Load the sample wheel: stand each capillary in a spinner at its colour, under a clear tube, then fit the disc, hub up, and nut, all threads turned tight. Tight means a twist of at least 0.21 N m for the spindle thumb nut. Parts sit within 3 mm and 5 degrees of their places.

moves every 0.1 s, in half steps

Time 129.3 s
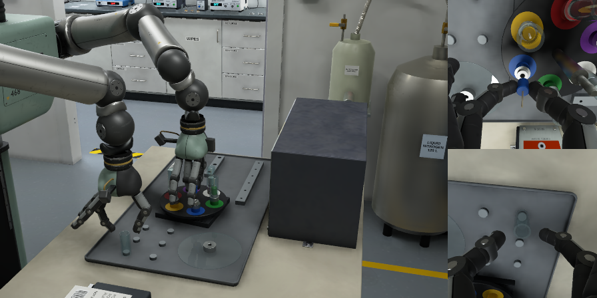C522 R443647491500600500401500510039t500471645i523601631m500528646r477602630e384544459 L481641527500600499535501594009t500515644i523422645m500488646r477422645e446551592

hold
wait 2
R500498503
R501498504 L500498503
hold
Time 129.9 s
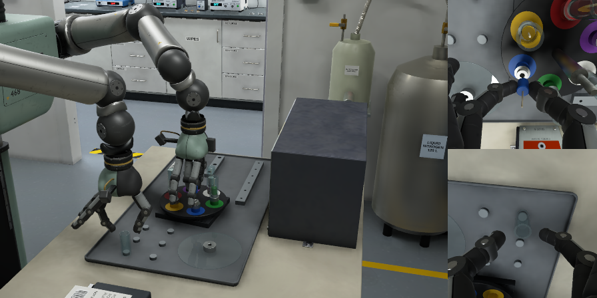C522 R443647491500600500401500510039t500471645i523601631m500528646r477602630e384544459 L481641527500600499535501594009t500515644i523422645m500488646r477422645e446551592

hold
hold
L497508502497500500500
L497516502
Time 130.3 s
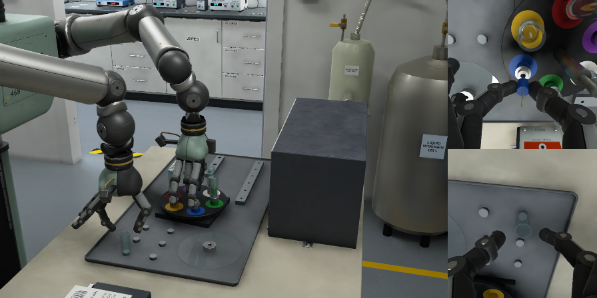C522 R443647491500600500401500510039t500471645i523601631m500528646r477602630e384544459 L481642527500600498535502594009t500515644i523422645m500488646r477422645e446552593

L498518504497500500500
L500518503
L497516502
L497510502
